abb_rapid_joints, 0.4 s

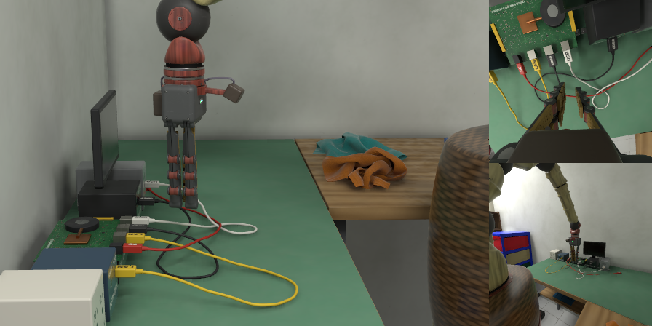R joints -41 22 31 90 1 36 7, 462 380 96, -1 1 -100, 55 -84 -1, 22. Torso joints 246. Base. Camera -336 1111 432, 65 -71 -26, -74 -68 0
MoveAbsJ [-41.0,22.3,31.1,90.0,1.2,36.2,6.7], vmax, fine, tool0;
g_MoveTo 21.6;
Set_torso [246.4];
Set_base [0.0,0.0,0.0];

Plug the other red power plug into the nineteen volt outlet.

MoveAbsJ [-29.2,23.6,30.6,88.3,0.2,37.3,16.3], vmax, fine, tool0;
Set_base [-0.1,-0.1,0.0];
